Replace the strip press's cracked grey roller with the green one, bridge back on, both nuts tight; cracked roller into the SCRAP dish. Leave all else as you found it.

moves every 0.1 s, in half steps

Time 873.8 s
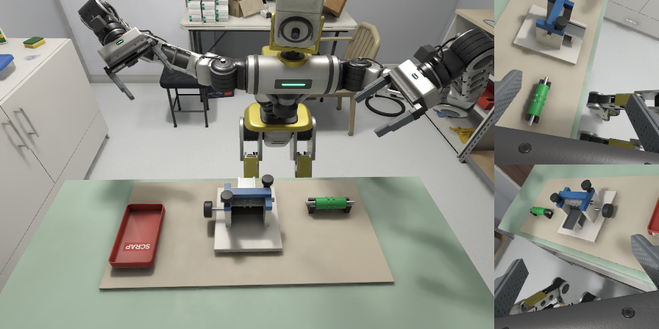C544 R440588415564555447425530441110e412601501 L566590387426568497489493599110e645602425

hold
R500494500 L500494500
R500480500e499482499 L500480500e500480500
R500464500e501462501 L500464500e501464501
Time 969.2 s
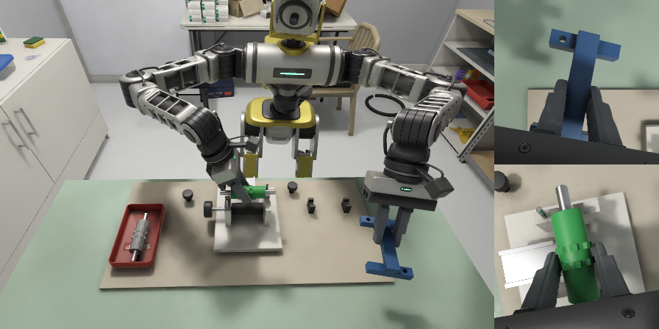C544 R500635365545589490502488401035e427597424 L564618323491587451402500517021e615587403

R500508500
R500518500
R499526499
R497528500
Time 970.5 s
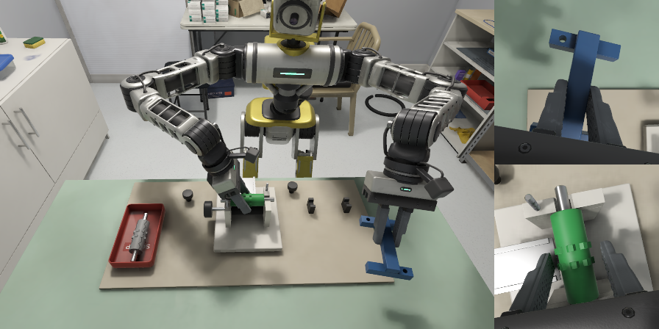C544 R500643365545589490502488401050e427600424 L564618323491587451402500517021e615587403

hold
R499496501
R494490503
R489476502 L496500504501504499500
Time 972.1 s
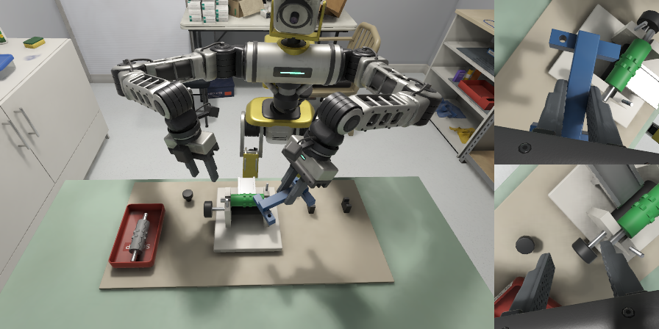C544 R472630375519598496591481463050e419595433 L517622354461591486462498593021e598590398

R445556523492412524500e482508525 L414506554497552511500
R449560521495418521500 L431512543495542510500
R457556518498426518500 L450516531495530510500
R467544514499442514500 L469516520498518507500
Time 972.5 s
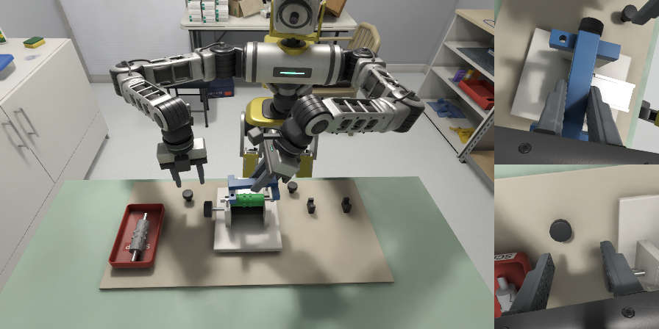C544 R461642380505600499597496522050e416598438 L502624364452588497493499600021e590595397

R477530510501462510500 L485514511498508504500
R487516506501480507500 L494508505
R496506501500492503500 L499504501500502500500
hold
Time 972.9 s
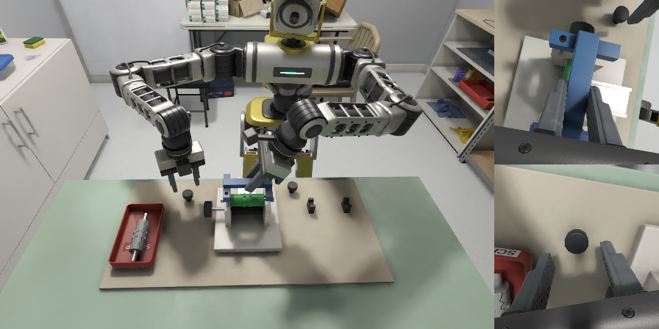C544 R458646381500600500592500540050e415599439 L500626366450587499498500600021e590596397

R500500500 L500500500500500500500
hold
hold
R500504500 L501500499
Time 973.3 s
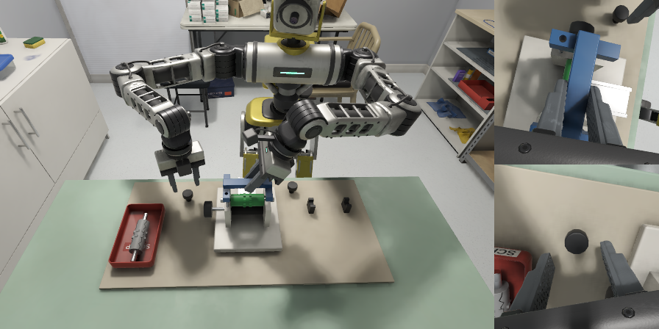C544 R458646381500600500592500540050e415599439 L500626366450587499498500600021e590596397

R500512500 L503502497
R501524501 L501504499
R501534501 L500506500
R500538503500498500500 L500506500
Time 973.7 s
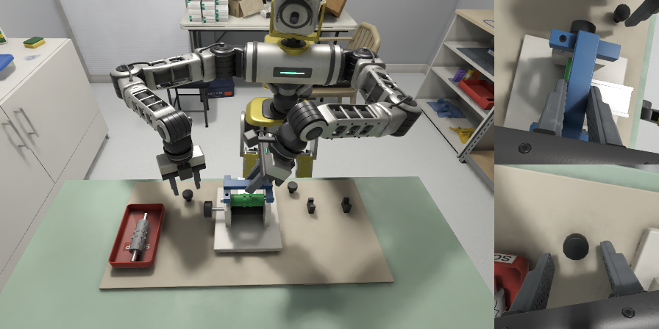C544 R458651381500600500592500540050e415600439 L500627365450587499498500600021e590597397

R499536501 L500506500
R500528500 L500506500
R500518500 L501504501
R501508501 L501502501
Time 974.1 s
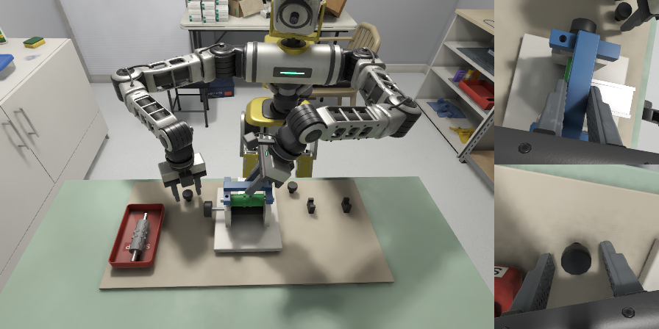C544 R458657382500600500591500541050e415602439 L500629365450587499498500600021e590598397

hold
R500500500
hold
R500500500500500500460 L500500500
R500500500500500500460 L501506499500500503500
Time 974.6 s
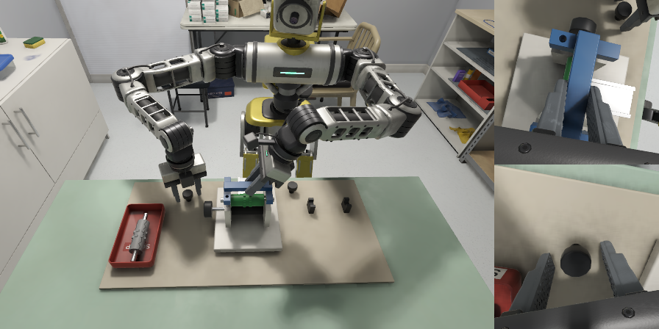C544 R458658382500600500591500541039e415603439 L500629365450587499498500600021e590598397

R500500500500500500461 L503512500500500506500
L503514500500498506500
L503512500
L501510499500500500500
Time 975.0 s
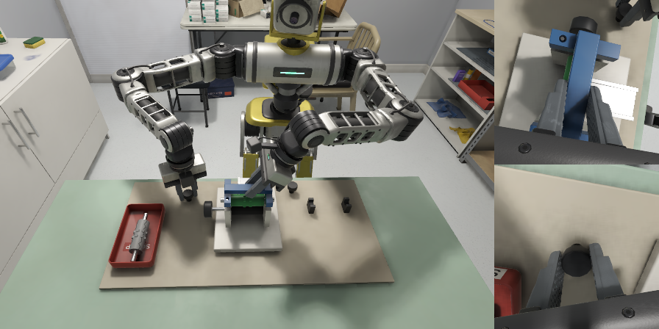C544 R458658382500600500591500541028e415603439 L500631365447585499497500600021e592600397

R500498500 L501506499
R500496500 L500502500
R500490500 L497500500
R500474500 L497502500
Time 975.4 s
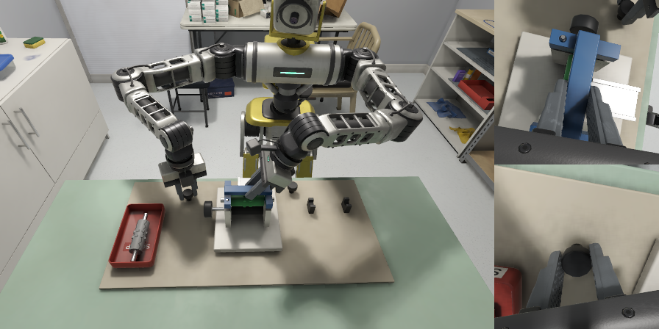C544 R458657382500600500591500541028e415602439 L500633365448585499497500600021e592601397

R500456500 L499506501500500497500
R500446500 L501510501
R500446500 L503510500500500494500
R501456499 L501508499
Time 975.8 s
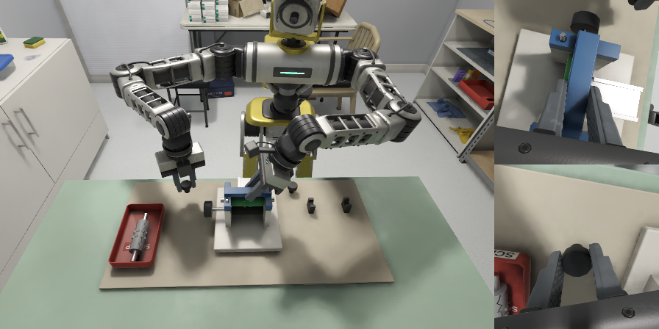C544 R458646382500600500591500541028e415599439 L500634365450586499497500600021e591601397

R501472501
R500486500
hold
hold
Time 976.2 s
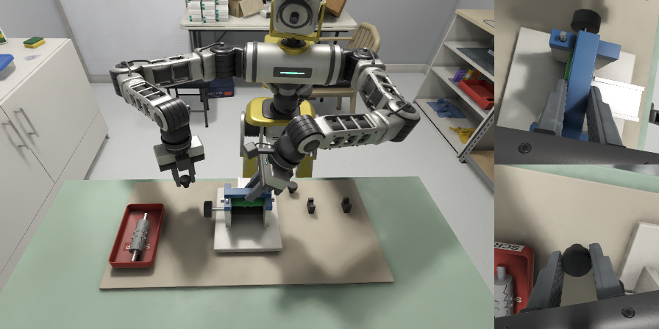C544 R458642382500600500591500541028e415598439 L500635365450587499497500600021e591601397

hold
L500502500500500500523
hold
hold
hold
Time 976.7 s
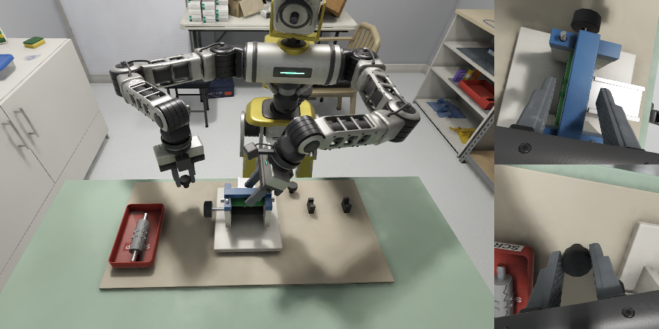C544 R458642382500600500591500541028e415598439 L500635365450587499497499600044e591601397

L503496500
L506490500
L511480501
L518468502501498499500
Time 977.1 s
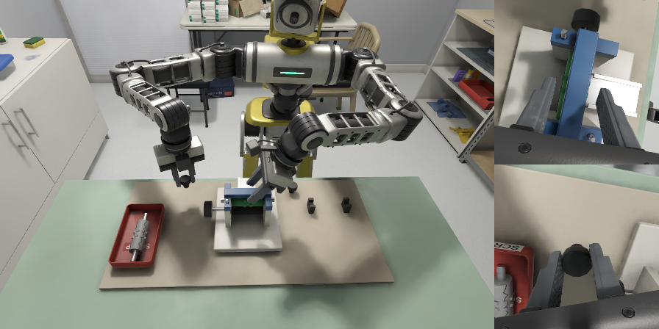C544 R458642382500600500591500541028e415598439 L502632365450587499497499600044e592600397

L527462506504492496500
L532462512510480493500
R501496499 L536470519519464491500
R506486497 L538482527526448487500
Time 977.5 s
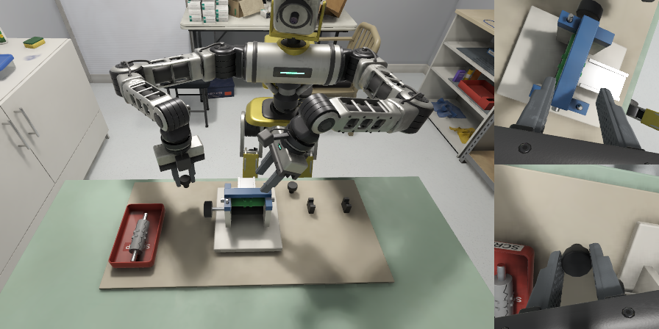C544 R458642382500600500591500541028e415598439 L509625368455589498477490597044e596595398

R512468492 L539492532531436483500
R519446485500498500500e518474475 L541498536532426479500
R531432478500496500500e529466463 L542504538531420478500
R544426468500494500500e541464453 L542508538528418477500
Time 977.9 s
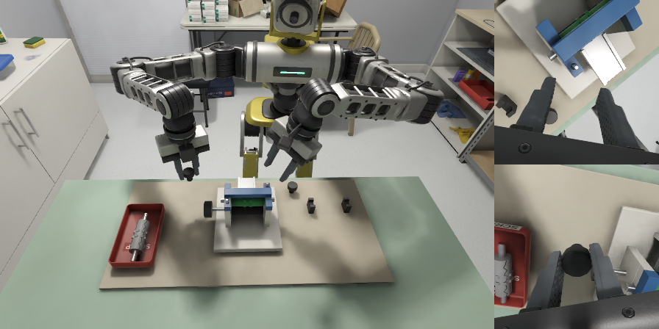C544 R463630378500600500591500542028e419593434 L518625376471596498429479567044e600589399

R558436456500494500500 L542520538527416479500
R571454447500492500500 L540532539521416478500
R575478443500492500500 L539546537517418480500
R575500443499492501500 L539560535514420479500
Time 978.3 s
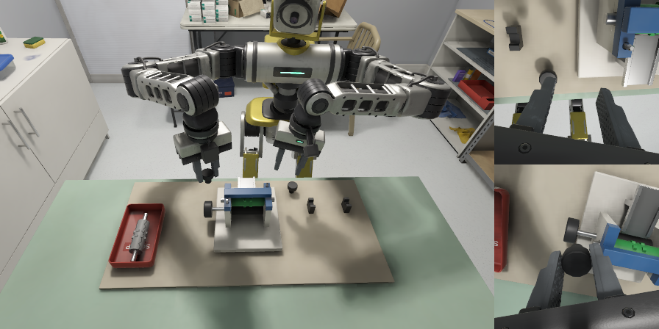C544 R478622366500600501588500547028e432588421 L526633384487599499401487511044e603586400

R565514450499492501500 L535564533511426479500
R550520463 L531558529508436482500
R530520476499496499500 L523544522504450486500e503500500
R515516487 L516530515500466492500e500498500
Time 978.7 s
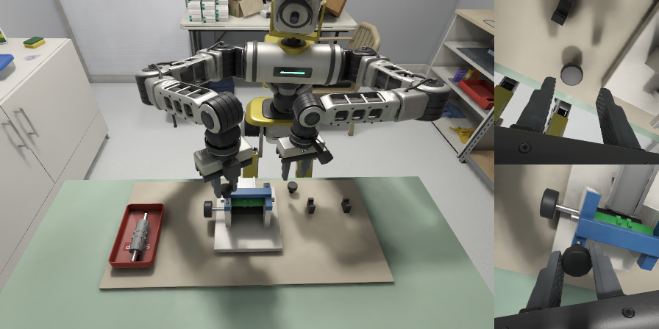C544 R487626359499600500586500551028e442588413 L533644389499600500405499468044e605588400

R504510496 L508516509500482494500e500498500
L503506503500492497500
hold
R500500500
L500500500
R501502501
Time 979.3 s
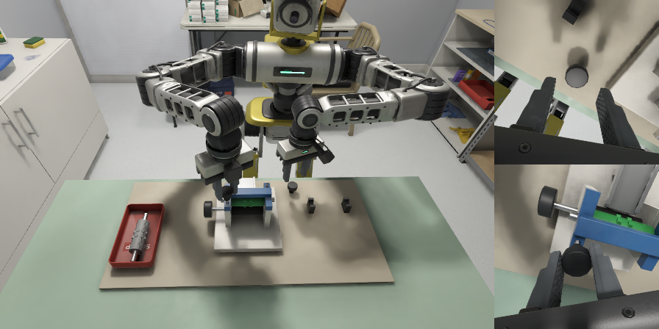C544 R487626359500600500586500551028e443589413 L533645390501600500407500463044e604587400

R501504501500498500500
R500506500500496500500
R500506500
R500506500
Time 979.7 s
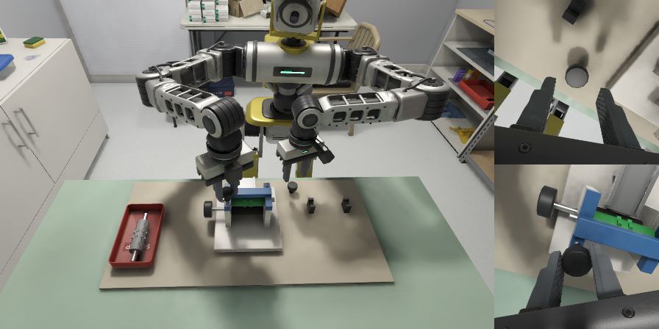C544 R487628359500600500585500553028e443589413 L533645390500600500407500463044e604587400

R500508500
R499512501
R499514501
R500516500
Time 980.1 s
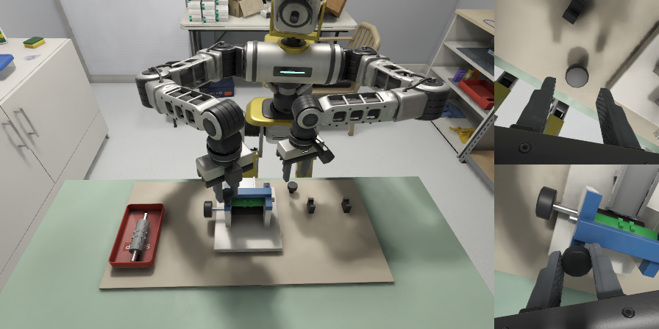C544 R487630359499600500585501552028e442590413 L533645390500600500407500463044e604587400

hold
hold
R500504500500546500500
R500504500500594500500
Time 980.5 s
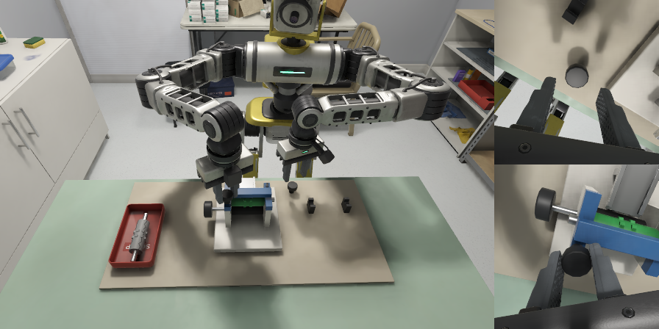C544 R487630359499600500591501542028e442590413 L533645390500600500407500463044e604587400

R500504500500614500500
R500504500500614500500
R500504500500616500500e500490503
R500504500500616500500
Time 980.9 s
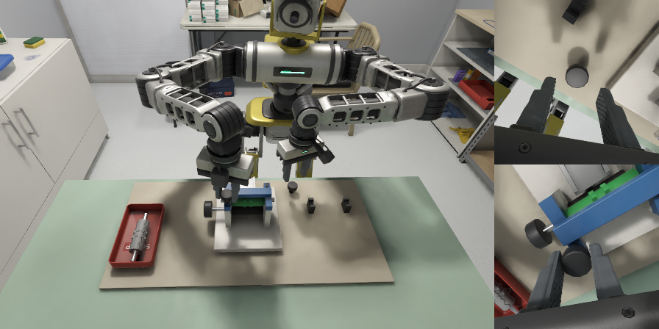C544 R487630359499600500596501472028e442589413 L533645390500600500407500463044e604587400

R500504500500616500500
R500504500500616500500
R500502500500616500500
R499502501500616500500
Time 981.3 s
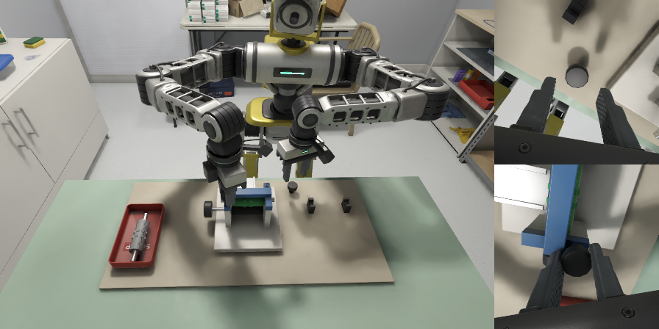C544 R488630359500600500543501410028e442588413 L533645390500600500407500463044e604588400

R499502501500616500500
R499502501499614501500
R499502501499614501500
R499502501499616501500
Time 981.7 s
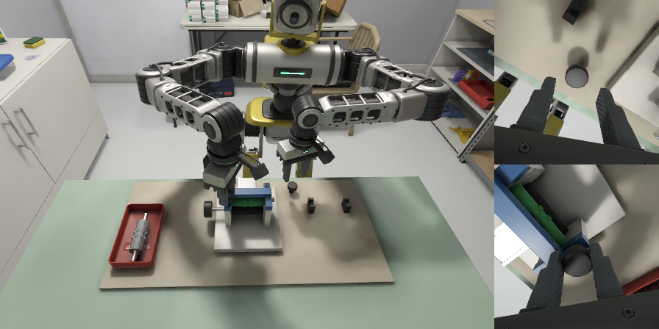C544 R488630359500600501453500412028e442588413 L533645390500600500407500463044e604588400

R499502501499616501500
R500502503499616501500
R500502503499616501500
R500502503501614501500e500486503
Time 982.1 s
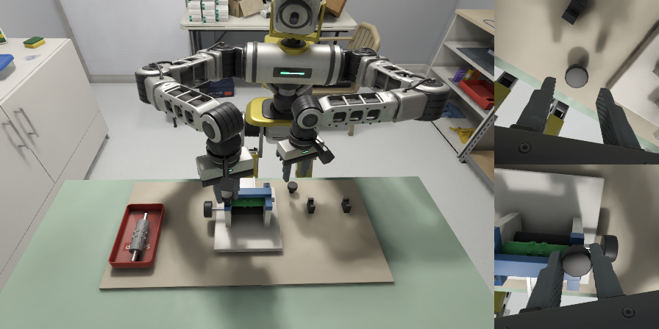C544 R487630359500600500403500477028e442587414 L533645390500600500407500463044e604588400

R500502503501614501500
R500502503501616501500
R500502503501616501500
R500502503501614501500
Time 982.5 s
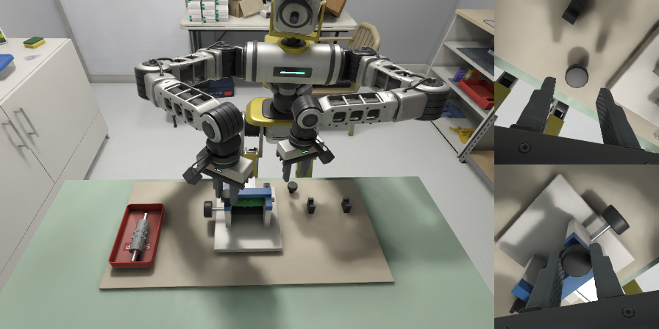C544 R487630359500600500418500557028e442585414 L533645390500600500407500463044e604587400

R500502503501614501500
R501502504500616500500
R503502503500616500500
R501502501500614500500
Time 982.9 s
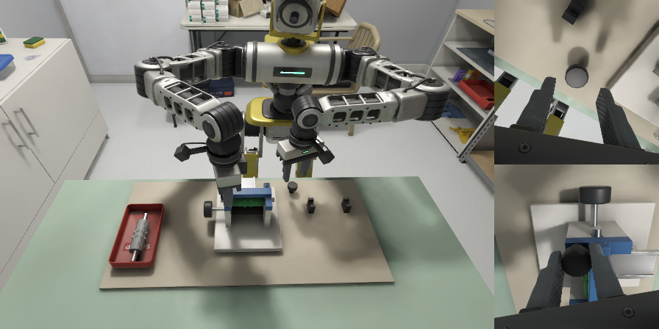C544 R487630359500600500487500599028e442584414 L533645390500600500407500463044e604587400

R501502501501614499500
R501502501500608500500
R501502501500568500500
R501502501501526499500
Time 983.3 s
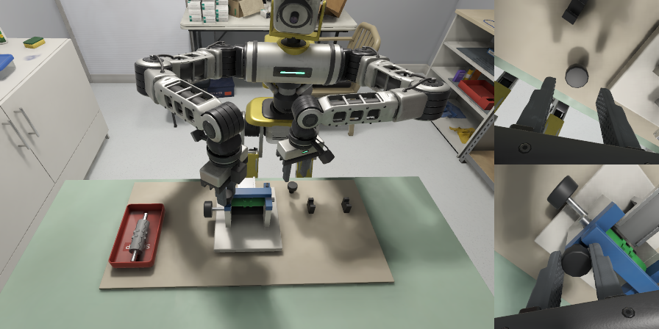C544 R487630359499600500554500584028e442583414 L533645390500600500407500463044e604587400

hold
hold
R501502501500500500510
hold
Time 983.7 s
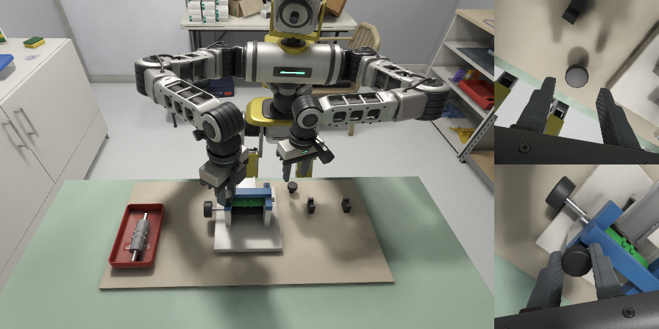C544 R487630359499600500556500583038e442583415 L533645390500600500407500463044e604587400

hold
hold
R500498500501492499500
R500498500500452500500
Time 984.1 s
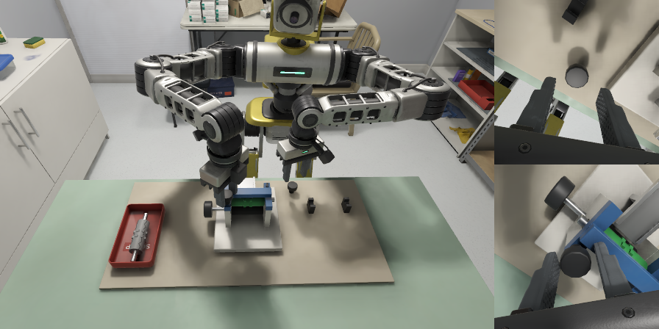C544 R487630359500600500556500583038e442583414 L533645390500600500407500463044e604587400

R500500500500410500500
R500500500500390500500e500500500
R499500499500388500500
R501500499500386500500
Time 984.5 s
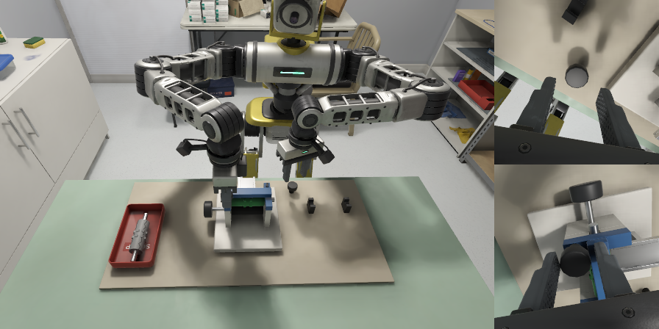C544 R487630359500600500485500599038e442584414 L533645390500600500407500463044e604587400

R500500500500386500500
R500500500500386500500
R500500500500386500500
R500500500500386500500
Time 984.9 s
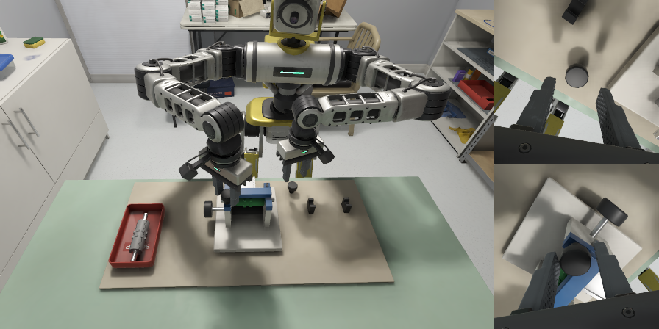C544 R487630359500600500423500564038e442586414 L533645390500600500407500463044e604587400

R500500500500386500500
R500500500500386500500
R500500500500386500500
R500500500500386500500
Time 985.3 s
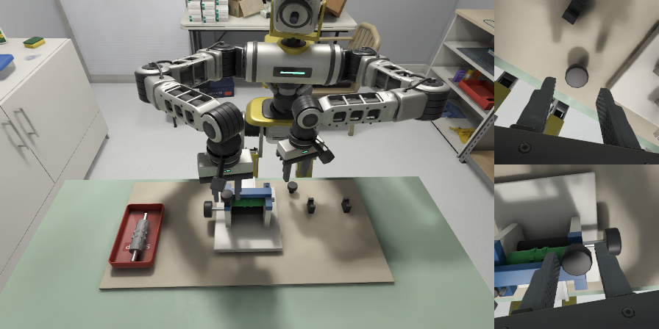C544 R487630359500600500403500475038e442587414 L533645390500600500407500463044e604587400

R500500500500386500500
R500502500500386500500e500498500
R500502500500384500500
R500500500500384500500
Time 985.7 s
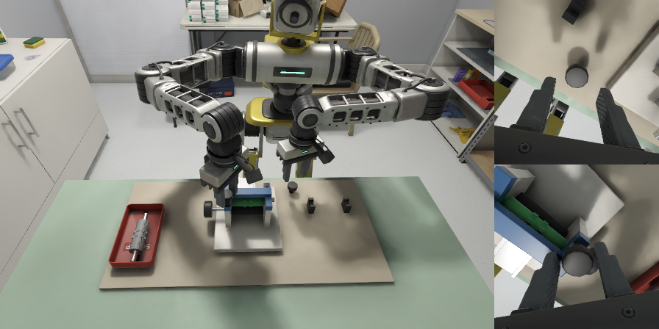C544 R487630359500600500454500411038e442588414 L533645390500600500407500463044e604587400

R500500500500386500500
R500500500500386500500
R500500500500386500500
R500500500501386501500
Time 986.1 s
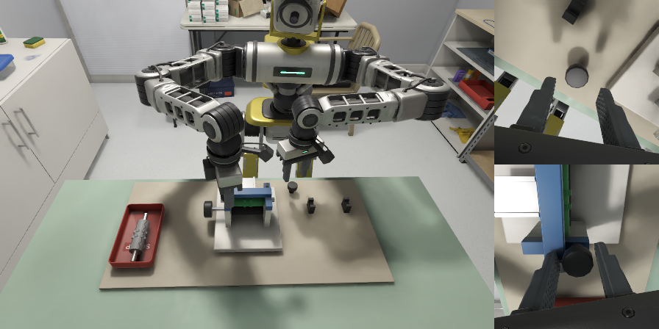C544 R487630359500600500535500406038e442589413 L533645390500600500407500463044e604587400

R500500500501386501500
R500500500500386500500
R500500500500394500500
R500500500500432500500
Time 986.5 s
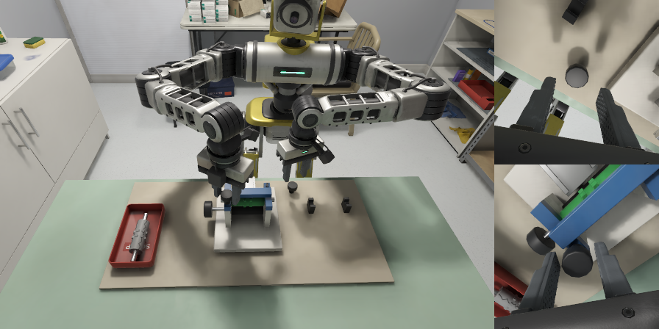C544 R487630359500600500592500462038e442590413 L533645390500600500407500463044e604587400

hold
hold
hold
R500500500500500500462
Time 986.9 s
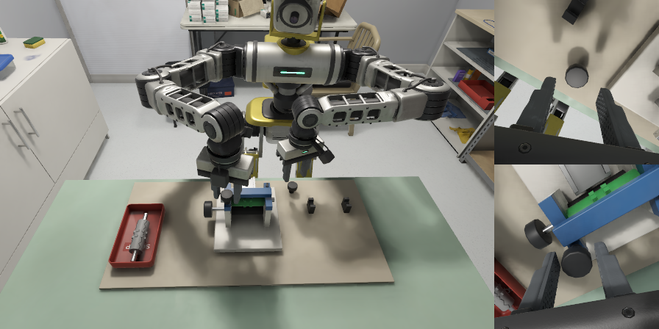C544 R487630359500600500596500472038e442590413 L533645390500600500407500463044e604587400

hold
hold
hold
R500500500500526500500
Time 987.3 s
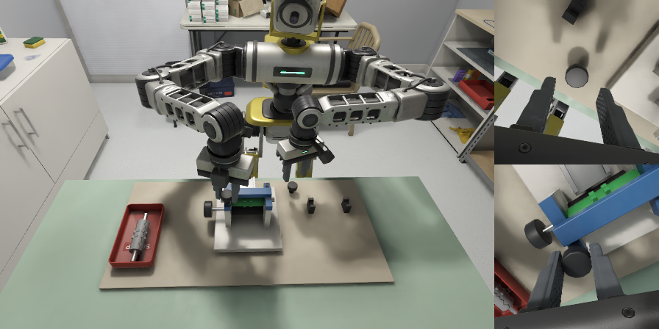C544 R487630359500600500596500471028e442590413 L533645390500600500407500463044e604587400

R500500500500570500500
R500500500500602500500e500488503
R500500500500612500500
R500500500500614500500
